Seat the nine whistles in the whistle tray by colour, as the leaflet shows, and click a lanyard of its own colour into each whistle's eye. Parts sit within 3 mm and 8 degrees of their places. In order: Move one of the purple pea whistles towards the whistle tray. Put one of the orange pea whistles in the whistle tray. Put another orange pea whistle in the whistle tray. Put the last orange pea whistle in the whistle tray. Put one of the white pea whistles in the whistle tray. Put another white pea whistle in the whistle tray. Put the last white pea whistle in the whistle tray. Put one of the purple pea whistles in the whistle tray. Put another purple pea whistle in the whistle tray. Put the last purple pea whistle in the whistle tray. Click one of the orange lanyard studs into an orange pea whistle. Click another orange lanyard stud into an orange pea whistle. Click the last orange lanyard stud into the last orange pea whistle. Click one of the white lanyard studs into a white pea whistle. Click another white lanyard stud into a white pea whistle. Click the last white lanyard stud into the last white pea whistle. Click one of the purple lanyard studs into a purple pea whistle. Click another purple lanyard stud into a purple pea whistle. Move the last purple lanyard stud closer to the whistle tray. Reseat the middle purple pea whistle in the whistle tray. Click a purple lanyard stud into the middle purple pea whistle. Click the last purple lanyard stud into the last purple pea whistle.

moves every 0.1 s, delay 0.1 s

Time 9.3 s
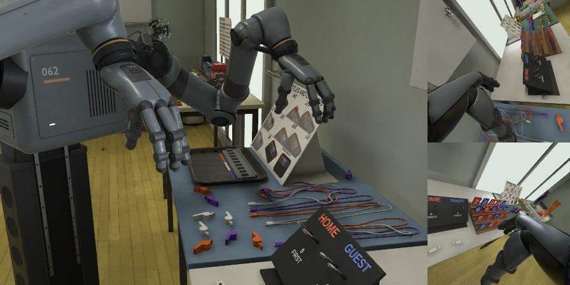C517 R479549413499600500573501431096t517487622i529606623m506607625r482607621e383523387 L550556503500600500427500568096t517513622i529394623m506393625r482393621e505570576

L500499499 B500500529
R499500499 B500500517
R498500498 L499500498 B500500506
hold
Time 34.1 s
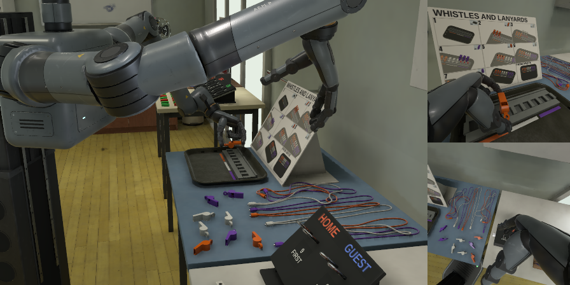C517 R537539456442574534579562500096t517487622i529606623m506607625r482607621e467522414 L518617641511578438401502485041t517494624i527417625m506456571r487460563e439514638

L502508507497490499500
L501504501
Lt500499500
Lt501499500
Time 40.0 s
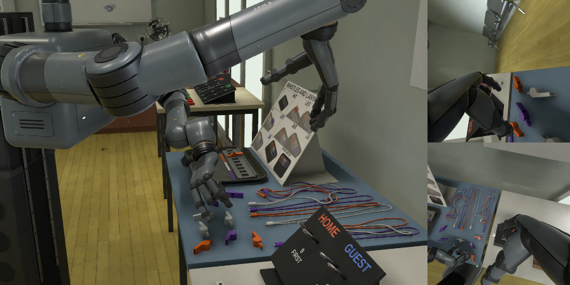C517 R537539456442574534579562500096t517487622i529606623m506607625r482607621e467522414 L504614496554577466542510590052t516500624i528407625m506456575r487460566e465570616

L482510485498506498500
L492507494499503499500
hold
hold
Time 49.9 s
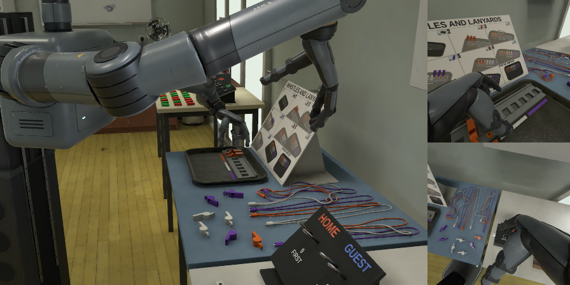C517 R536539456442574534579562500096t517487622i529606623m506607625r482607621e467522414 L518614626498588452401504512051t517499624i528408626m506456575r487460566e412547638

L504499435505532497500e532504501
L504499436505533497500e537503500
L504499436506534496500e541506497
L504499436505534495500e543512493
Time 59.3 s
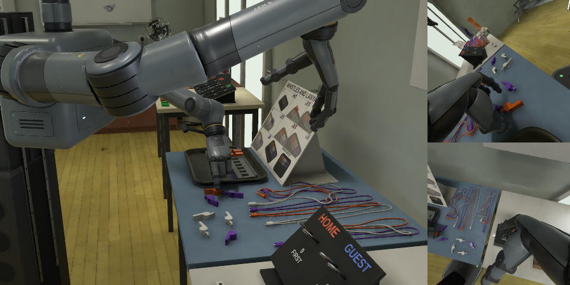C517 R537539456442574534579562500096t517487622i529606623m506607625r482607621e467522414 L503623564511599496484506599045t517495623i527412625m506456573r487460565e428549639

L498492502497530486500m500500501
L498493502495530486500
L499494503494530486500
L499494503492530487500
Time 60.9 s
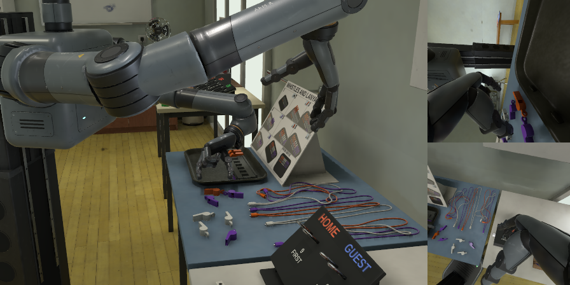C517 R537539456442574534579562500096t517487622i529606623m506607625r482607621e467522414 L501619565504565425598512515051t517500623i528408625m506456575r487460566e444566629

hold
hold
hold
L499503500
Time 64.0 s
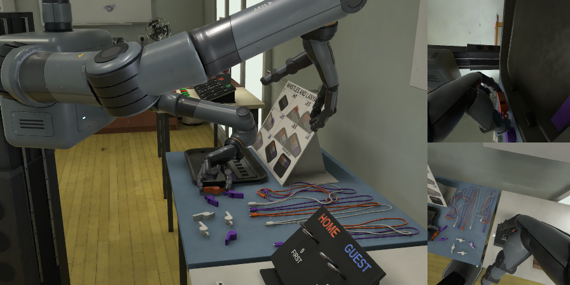C517 R537539456442574534579562500096t517487622i529606623m506607625r482607621e467522414 L501628564502566425599511513039t517491623i527415625m506456571r487460564e445570626

L500473520510479503500
L502480531513472505500
L503488534513470506500
L504493533513469508500
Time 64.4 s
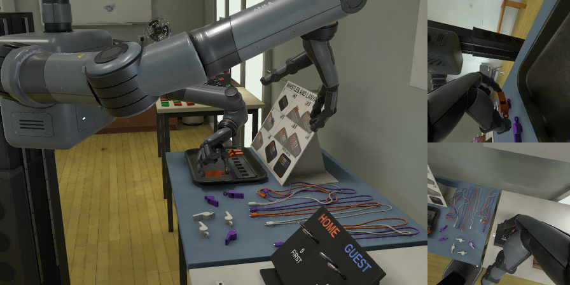C517 R537539456442574534579562500096t517487622i529606623m506607625r482607621e467522414 L502617573520576439590510543039t517491623i527415625m506456571r487460564e435559635

L505496531512469510500
L505498529511469511500e482476507
L505499528510469512500e485476506
L505499528508470513500
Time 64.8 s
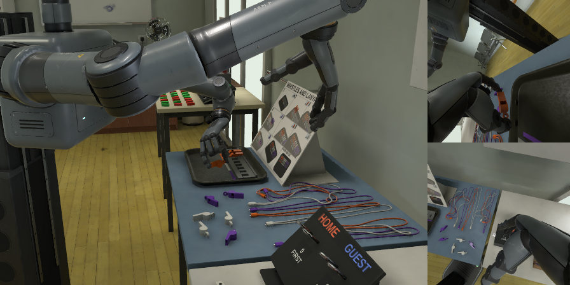C517 R537539456442574534579562500096t517487622i529606623m506607625r482607621e467522414 L504615588531589467558509581039t517491623i527415625m506456571r487460564e425547639

L506499528506470514500
L506499528505469514500
L506500528503469515500e497485502
L507500527501469515500e500485502
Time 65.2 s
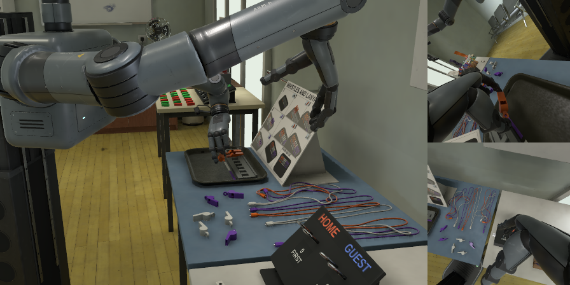C517 R537539456442574534579562500096t517487622i529606623m506607625r482607621e467522414 L506615601521597489513508599039t517491623i527415625m506456571r487460564e421540641

L507500528500469516500
L506500528498469515500
L506500529496469514500
L506500530494469514500e500496500
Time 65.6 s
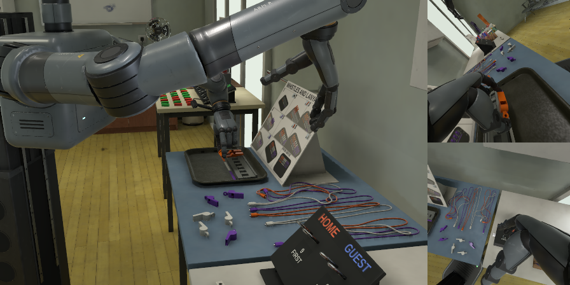C517 R537539456442574534579562500096t517487622i529606623m506607625r482607621e467522414 L509615614502600494465506593039t517491623i527415625m506456571r487460564e421535641

L507500531492469513500e500497500
L506501532491469512500e499500500
L505501532489469510500e497502500
L505500533488469508500e497503500
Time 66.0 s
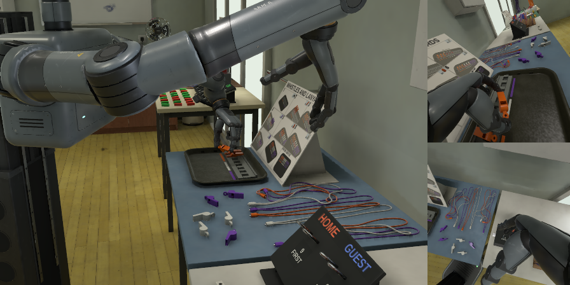C517 R536539456442574534579562500096t517487622i529606623m506607625r482607621e467522414 L510615627488597479425505565039t517491623i527415625m506456571r487460564e421535641

L505501535487469507500
L504501536487469506500
L504502537486469504500
L504504538486470502500t499498500e495511498
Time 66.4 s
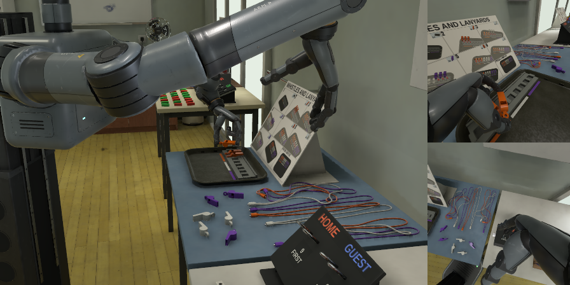C517 R537539456442574534579562500096t517487622i529606623m506607625r482607621e467522414 L512615639491590457404504528039t517491623i527415625m506456571r487460564e419537641

L504508537487472501500
L503511533489476500500
L502511522492483499500e495521495
L501509510496491499500e496516496
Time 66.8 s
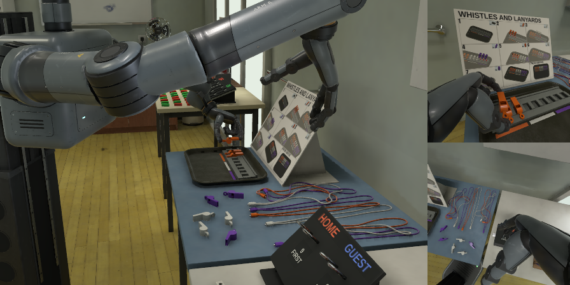C517 R536539456442574534579562500096t517487622i529606623m506607625r482607621e467522414 L515618657514578439402502480039t516491623i527415625m506456571r487460564e417544640

Le498508498
hold
hold
hold
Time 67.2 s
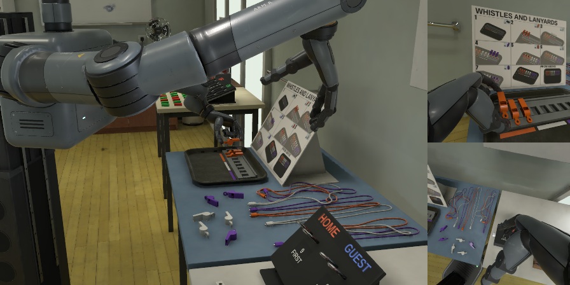C517 R537539456442574534579562500096t517487622i529606623m506607625r482607621e467522414 L515620659520575437404502472039t516491623i527415625m506456571r487460564e416548639

hold
L500503500
L500507499
L500511499500499501500
L500515499t502498500
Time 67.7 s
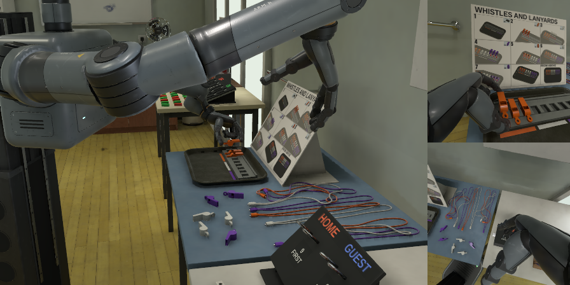C517 R536539456442574534579562500096t517487622i529606623m506607625r482607621e467522414 L515621659520575437404502472039t516491623i527415625m506456571r487460564e417549638

L500513499
L500509500501500501500
L500506500505500501500
L500504499508500501500
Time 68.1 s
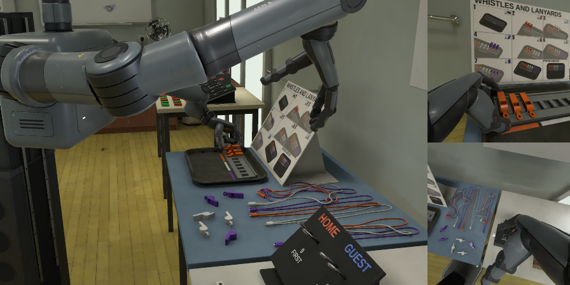C517 R537539456442574534579562500096t517487622i529606623m506607625r482607621e467522414 L515627659519576438404501471039t517491623i527415625m506456571r487460564e418552638

L500503499508500502500
L500502499507500501500t499498500
L500502499504500500500
L500502499502500500500
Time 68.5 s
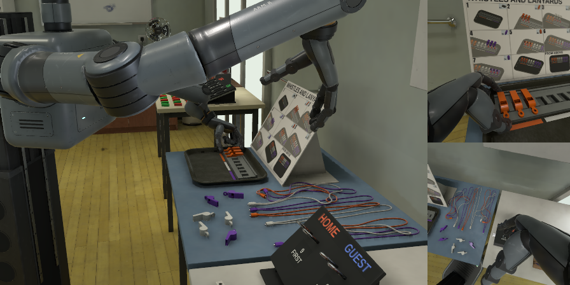C517 R536539456442574534579562500096t517487622i529606623m506607625r482607621e467522414 L515629659518582446404502471039t518491623i527415625m506456571r487460564e417549639

L500502500t498497500
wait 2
Lt499498500i500501500
Lt501500500i500501500
Lt500501500i500499500
Lt500502500i500498500
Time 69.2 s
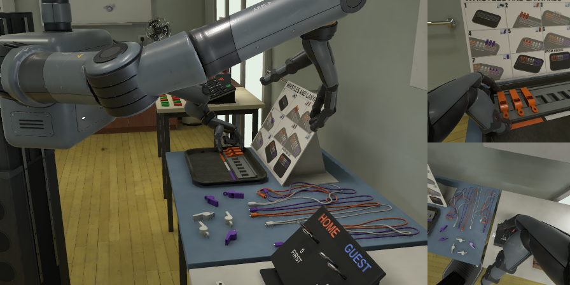C517 R536539456442574534579562500096t517487622i529606623m506607625r482607621e467522414 L515629659517584448404502472040t517492623i527415625m506456571r487460564e417548639

Lt500502500i500497500
L500499500t500503500i500496500
L500495500t500507500i501494500m500500501r500500501
L501489499t499506500m500500503r500500502
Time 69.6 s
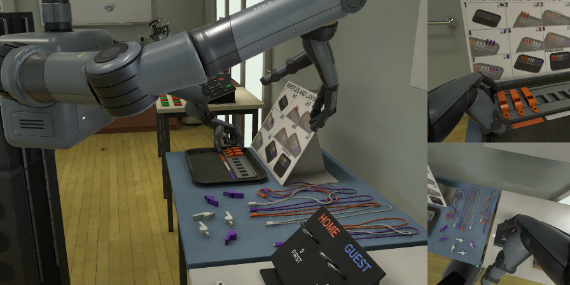C517 R537539456442574534579562500096t517487622i529606623m506607625r482607621e467522414 L515629659517584448404502472043t518494623i527413625m506456571r487460564e417548639

L501479496501503500500t499504500r500500503e498482504
L501472490504508501500
L500472470508517501500m500500501
L497476451512525501500
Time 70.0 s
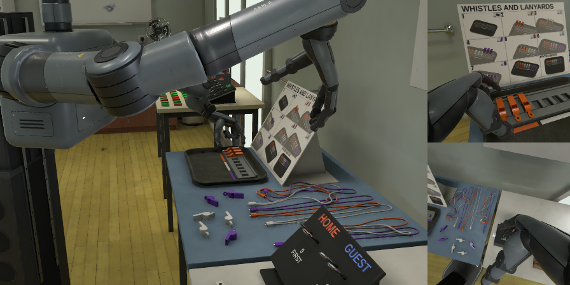C517 R537539456442574534579562500096t517487622i529606623m506607625r482607621e467522414 L516621657514585450403503477052t517500623i528408625m506456574r487460566e416541640

L496484441514530499500m500500501e499474502
L496492440515532498500e500486501
L495497443515532496500e497500500
L495498446514532494500e497505500
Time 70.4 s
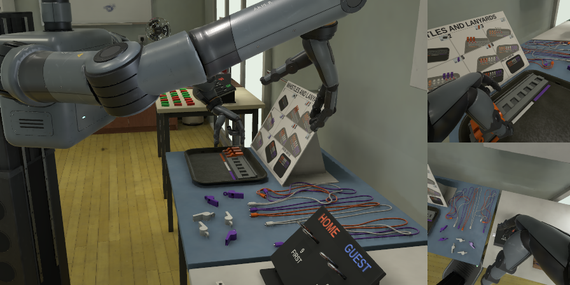C517 R536539456442574534579562500096t517487622i529606623m506607625r482607621e467522414 L514614634497594467402504520052t517500623i528408625m506456575r487460566e415531641

L495498449512531492500e502503500
L495499451511531490500e505497501
L494500451511531489500
L493500452510531488500
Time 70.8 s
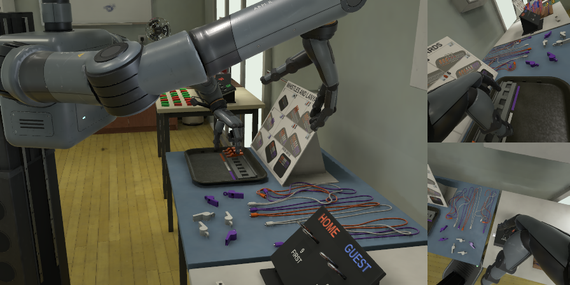C517 R536539456442574534579562500096t517487622i529606623m506607625r482607621e467522414 L512613612498599489423506564052t517500623i528408625m506456575r487460566e416531641

L494499454507531486500
L493500455505531486500e511504500
L493501456504531485500e512505500
L493501456502531484500e511508500
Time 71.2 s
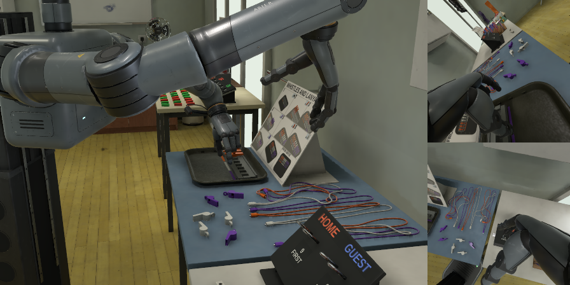C517 R536539456442574534579562500096t517487622i529606623m506607625r482607621e467522414 L510614592516599499463507592052t517500623i528408625m506456575r487460566e420532641

L493500455500531484500
L493500455498531484500
L492500455496531485500
L490501453494531485500
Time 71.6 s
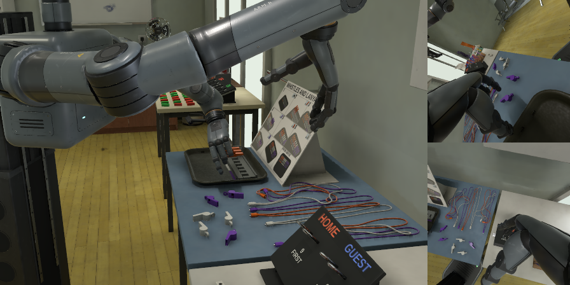C517 R537539456442574534579562500096t517487622i529606623m506607625r482607621e467522414 L508614571537592488511508599052t517500623i528408625m506456575r487460567e425537641

L487501450492531485500e514532493
L483501447491531486500e518533490
L481501446490530489500
L480503446489528490500
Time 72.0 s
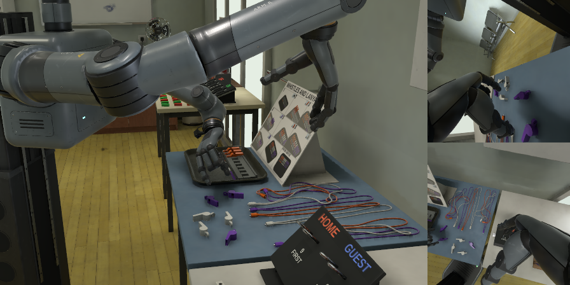C517 R536539456442574534579562500096t517487622i529606623m506607625r482607621e467522414 L504614551544582464552509585052t517500623i528408625m506456575r487460567e432551638

L482507451490523493500
L485510459492518495500
L490510474494512497500
L495509488497506499500
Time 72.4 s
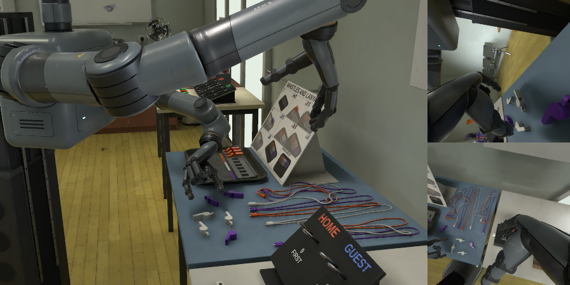C517 R537539456442574534579562500096t517487622i529606623m506607625r482607621e467522414 L495617525534568435583511554052t517500623i528408625m506456575r487460567e440567629

L498505497
hold
L500500501500500500500
hold
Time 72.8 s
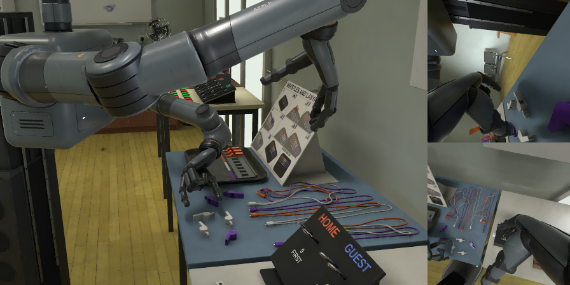C517 R536539456442574534579562500096t517487622i529606623m506607625r482607621e467522414 L493619522531566431586511549052t517500623i528408625m506456575r487460567e441570627

hold
L500503500
L500507500
L501514500500500499500
L502519501499500499500
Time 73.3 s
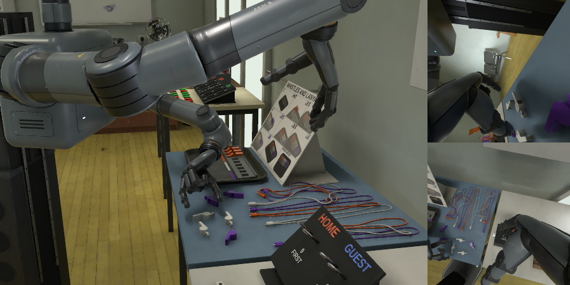C517 R537539456442574534579562500096t517487622i529606623m506607625r482607621e467522414 L493621522531566431586511549052t517500623i528408625m506456575r487460567e441571627

L501518501
L500516500
L500512500
L500507500
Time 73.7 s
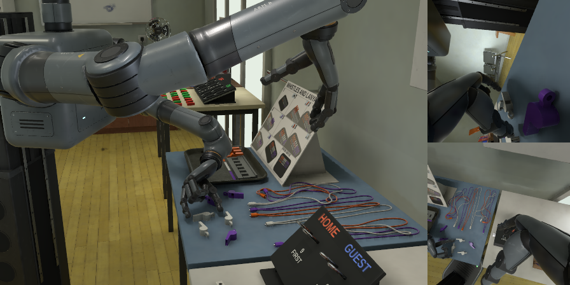C517 R537539456442574534579562500096t517487622i529606623m506607625r482607621e467522414 L494628522531565431586511549052t517500623i528408625m506456575r487460567e440574624

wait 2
L500500500
hold
Lt500496500i500502500
Lt500491500i499507500
Lt500488500i499511500
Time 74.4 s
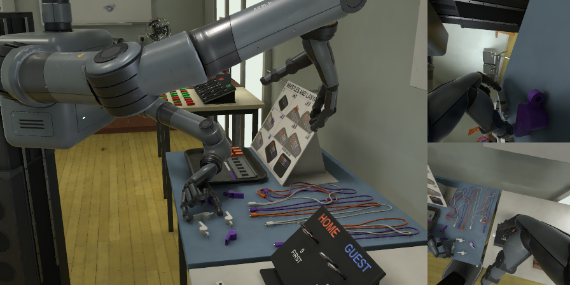C517 R536539456442574534579562500096t517487622i529606623m506607625r482607621e467522414 L494630522531565431586511549051t517500623i528408625m506456575r487460567e440575624

Lt500494500i499510500
Lt500496500i499504500
Li500501500m500500499
Lt501497500m500500498r500500498
Lm500500497
Lr500500497
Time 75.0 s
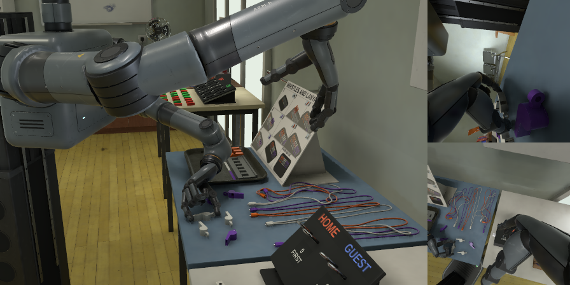C517 R537539456442574534579562500096t517487622i529606623m506607625r482607621e467522414 L494630522531565431586511549039t516491623i527416625m506456574r487460566e440575624

hold
hold
L501495500e504496502
L503489501
L505480503503496501500
